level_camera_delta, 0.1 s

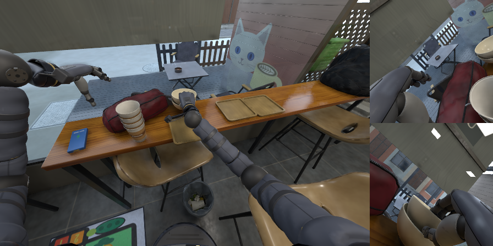R -13 405 571, -8 70 71, -17 -71 68, 8, tips 15 35 124, 19 60 125, 4 55 124, -13 57 122, -28 67 109. L -319 242 418, 7 93 36, -19 37 -91, 96, tips 15 12 123, 21 -104 125, 4 -107 126, -13 -106 122, -28 -104 102. Base. Head 0 45. Camera 1494, 0 71 71, 100 0 0

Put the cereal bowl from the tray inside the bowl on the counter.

R501497498500500500522t500487499i501512500m500513501r500510500l500510500 L500500500500500500500t500500500i500498500m500500499r500500500l501501500 B500500500
